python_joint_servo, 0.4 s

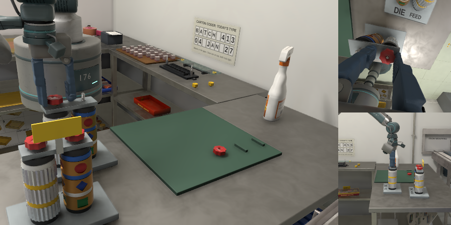R joints 43 44 84 0 53 165, 495 -432 195, 0 0 -100, -47 -89 0, 45. Torso joints 249. Camera 1083 -844 477, -48 78 -41, 83 55 7
arm.servo_j([0.748, 0.764, 1.458, -0.002, 0.919, 2.879])
arm.gripper.move(0.045)
torso.move(0.249)

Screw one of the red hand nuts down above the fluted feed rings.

arm.servo_j([0.737, 0.789, 1.410, 0.002, 0.937, 2.067])
